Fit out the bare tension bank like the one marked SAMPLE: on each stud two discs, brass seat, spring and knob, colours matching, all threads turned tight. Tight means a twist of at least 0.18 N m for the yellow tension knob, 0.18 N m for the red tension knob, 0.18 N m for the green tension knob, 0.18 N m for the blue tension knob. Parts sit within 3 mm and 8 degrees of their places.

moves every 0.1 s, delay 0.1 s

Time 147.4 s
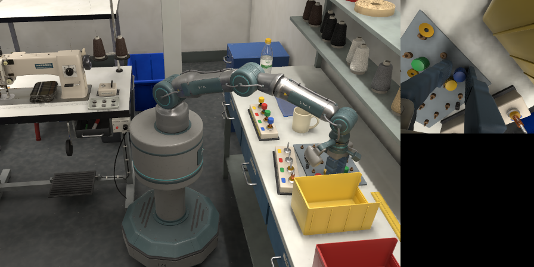C534 R628757544500600500418500443032e550680597

hold
R499499502500500500485
hold
hold
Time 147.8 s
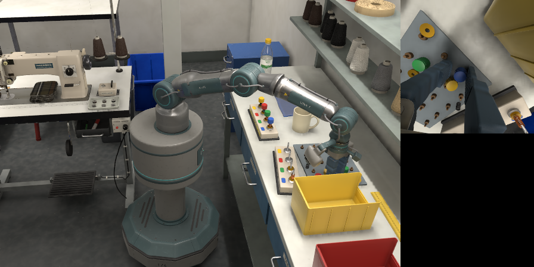C534 R628757544500600500418500443032e550680597

hold
hold
hold
R499499501500500499492
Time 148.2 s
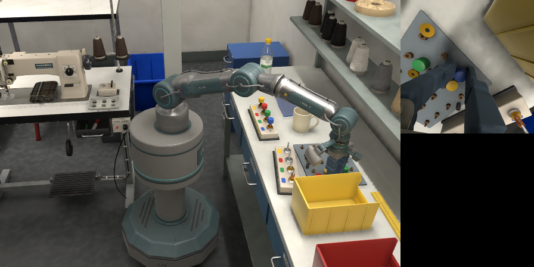C534 R628757544500600500418500443024e550680597

hold
hold
R499495501
R499490501
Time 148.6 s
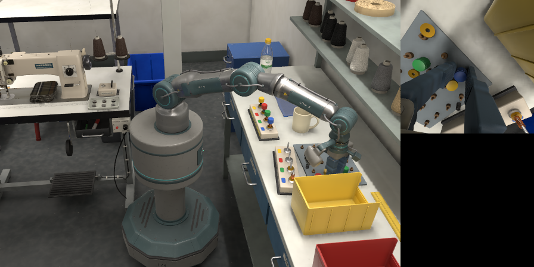C534 R628757544500600500418500443024e550679597

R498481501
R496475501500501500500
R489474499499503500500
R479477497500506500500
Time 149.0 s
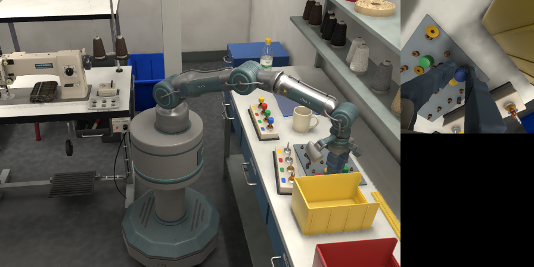C534 R627750544500600500417500444024e548675598

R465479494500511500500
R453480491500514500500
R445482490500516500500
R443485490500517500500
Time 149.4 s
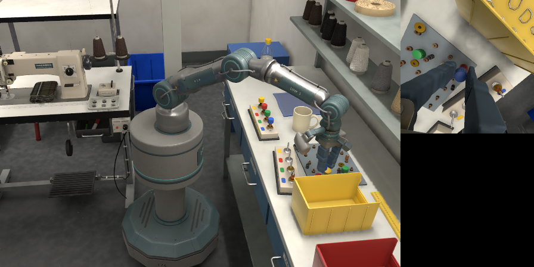C534 R612742540501600500409501458025e535659599

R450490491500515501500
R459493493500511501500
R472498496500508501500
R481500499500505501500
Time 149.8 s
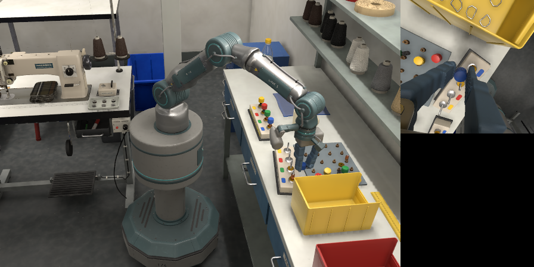C534 R592738536501600500403501477025e525649600

R490502500500503501500
R495502500
R498501500
R498500501
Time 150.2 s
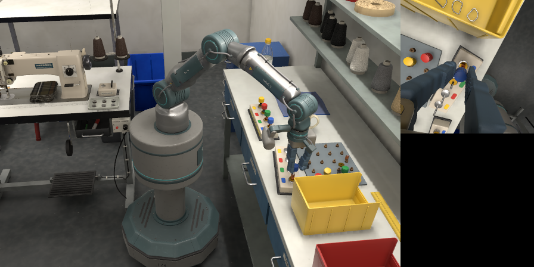C534 R589740536500600500402500481024e524648600

hold
hold
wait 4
R499500500
R499502500
